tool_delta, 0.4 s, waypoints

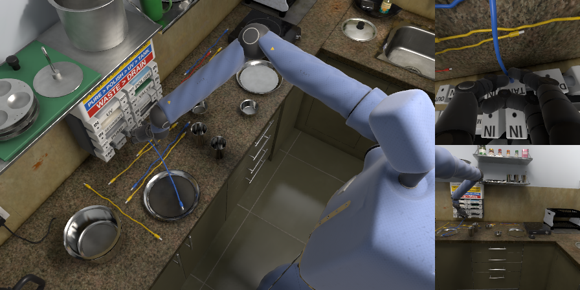R -349 1367 974, -48 74 47, -76 -9 -64, 0, tips 0 -8 167, 15 9 174, -15 -25 119. Base. Camera 1502, 0 83 55, 100 0 0

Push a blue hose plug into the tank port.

R500499501500498501500t500526485i500479488m500500500 B500500500
